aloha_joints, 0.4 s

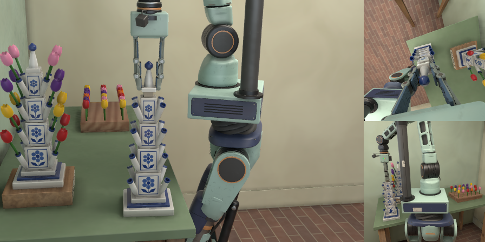R joints -18 6 52 118 -5 58 -35, 175 348 364, 0 1 -100, 95 30 0, 37. Torso joints 424. Base. Camera -147 1579 643, 17 -94 -29, -98 -19 3
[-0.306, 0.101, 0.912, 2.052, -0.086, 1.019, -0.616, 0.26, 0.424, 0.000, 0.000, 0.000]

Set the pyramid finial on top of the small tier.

[-0.325, 0.136, 0.907, 2.072, -0.123, 0.981, -0.579, 0.20, 0.424, 0.000, 0.000, 0.000]
